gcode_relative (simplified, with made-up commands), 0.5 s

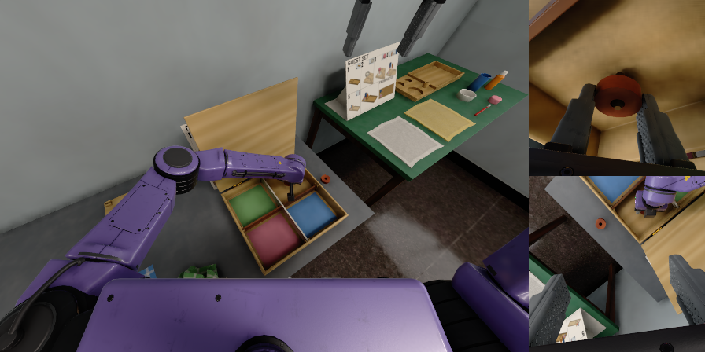R 498 -210 565, 0 0 -100, 0 100 0, 94. L 524 -109 47, 36 -8 -93, 23 97 1, 41. Base. Head 0 57. Camera 120 0 710, 54 0 -84, 0 -100 0

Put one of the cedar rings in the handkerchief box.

T2 G91 G1 X-0.3 Y0.1 Z-11.3 A0.0 B0.0 C0.0 S30.7
